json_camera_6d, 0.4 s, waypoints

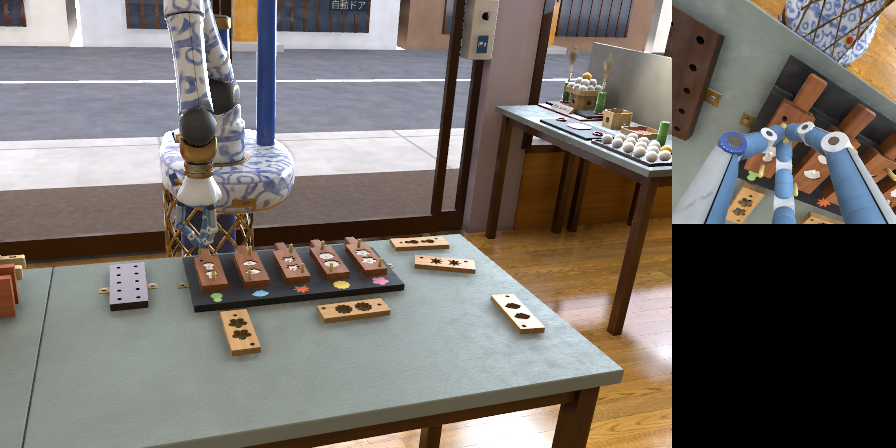R -293 35 1432, -6 92 38, 95 -7 30, 2, tips 0 -8 146, 8 5 146, -9 5 146. Base. Camera 664, 5 -93 -37
{"arm": {"position": [-0.293, 0.035, 1.432], "rotation": [-0.304, -0.378, 0.875, 0.951, -0.066, 0.302], "gripper": 0.002, "thumb": [0.000, -0.008, 0.146], "index": [0.008, 0.005, 0.146], "middle": [-0.009, 0.005, 0.146]}, "base": [0.000, 0.000, 0.000]}

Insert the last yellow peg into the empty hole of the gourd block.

{"arm": {"position": [-0.293, 0.041, 1.435], "rotation": [-0.304, -0.378, 0.875, 0.951, -0.066, 0.302], "gripper": 0.002, "thumb": [0.000, 0.006, 0.138], "index": [-0.010, -0.004, 0.134], "middle": [0.009, -0.004, 0.134]}, "base": [0.000, 0.000, 0.000]}
